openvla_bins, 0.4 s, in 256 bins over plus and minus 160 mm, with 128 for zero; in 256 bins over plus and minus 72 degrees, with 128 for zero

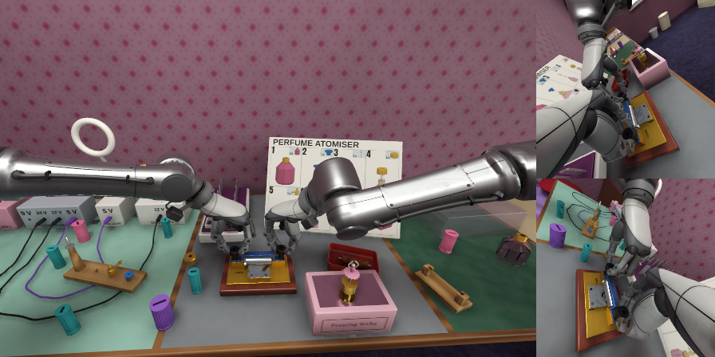R 33 167 589, 1 90 44, -78 -27 56, 17, tips 16 34 134, 26 67 135, 7 67 134, -12 46 60. L -83 169 586, -1 89 45, -98 8 -18, 17, tips 16 -34 134, 26 -67 135, 6 -66 134, -12 -46 60. Base. Camera 1299, 0 -90 -44

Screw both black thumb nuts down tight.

127 128 129 128 198 162 4 128 128 128 128 128 128 128 128 128 128 128 128 128 128 128 128 198 162 5 128 128 128 128 128 128 128 128 128 128 128 128 128 128 128
